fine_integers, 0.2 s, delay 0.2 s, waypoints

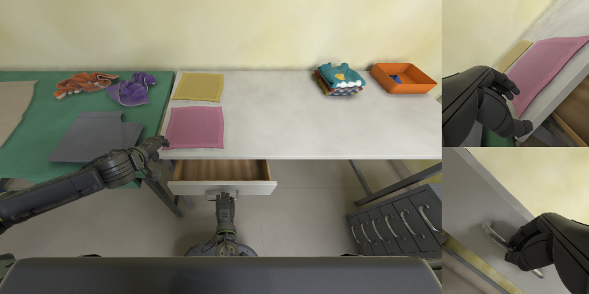R 329 1 698, 64 1 -77, 77 3 64, 0, tips 13 34 104, 19 46 105, 4 46 105, -11 48 102, -23 46 93. L 448 203 846, 30 -7 -95, -93 20 -31, 43, tips 12 -11 104, 18 -67 105, 3 -67 105, -11 -67 102, -23 -69 92. Base. Head 0 54. Camera 126 1 1331, 58 0 -81, 0 -100 0
32889,69,69798,17844,18547,6571,0,1346,3435,10401,1936,4649,10481,396,4560,10542,-1050,4842,10198,-2332,4583,9265,44824,20263,84583,-18394,22759,-3598,4339,1247,-1144,10422,1769,-6739,10545,337,-6747,10520,-1089,-6743,10181,-2298,-6929,9170,0,0,0,-16,9483

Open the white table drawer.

27948,152,70061,17943,18512,6700,0,1690,6628,8503,1658,3110,9754,413,3670,10050,-999,4386,10016,-2210,4123,9076,44765,20252,84613,-18374,22769,-3622,4334,1259,-1170,10422,1766,-6674,10546,341,-6704,10515,-1086,-6711,10183,-2292,-6898,9167,-11,39,1,-14,9480
